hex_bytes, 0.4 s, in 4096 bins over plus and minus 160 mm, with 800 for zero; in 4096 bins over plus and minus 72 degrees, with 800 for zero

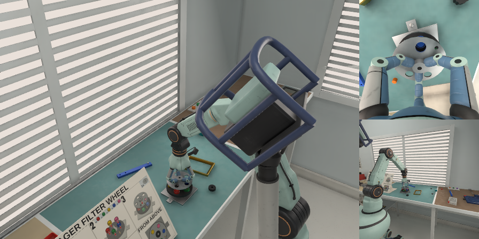R 6 948 1018, 0 100 -1, 16 -1 -99, 22, tips 0 -19 131, 17 9 132, -16 9 132. Base. Camera 1017, 0 53 85, 100 -1 0

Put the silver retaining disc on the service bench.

6A661F7008017FF807F38800800800800800800800800800800800800
